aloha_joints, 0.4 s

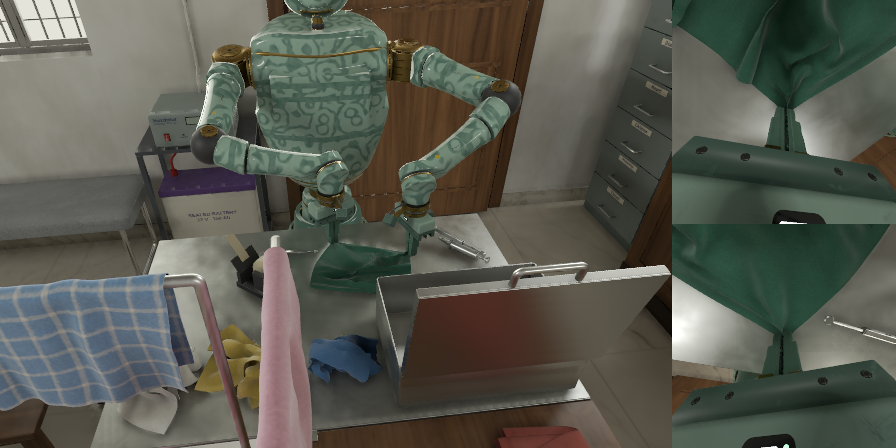R joints 84 9 -100 95 102 -95 87, 414 17 13, 1 0 -100, 50 -86 0, 2. L joints 96 43 -113 102 103 -77 18, 473 217 13, 0 0 -100, -91 -41 0, 2. Torso joints 290. Base. Camera 1381 25 769, -81 0 -59, 3 100 -3
[1.675, 0.745, -1.976, 1.784, 1.803, -1.352, 0.314, 0.02, 1.466, 0.164, -1.742, 1.662, 1.778, -1.660, 1.521, 0.02, 0.290, 0.000, 0.000, 0.000]

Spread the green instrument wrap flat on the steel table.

[1.729, 0.756, -1.967, 1.790, 1.869, -1.401, 0.345, 0.00, 1.519, 0.168, -1.715, 1.646, 1.855, -1.698, 1.462, 0.04, 0.290, 0.000, 0.000, 0.000]
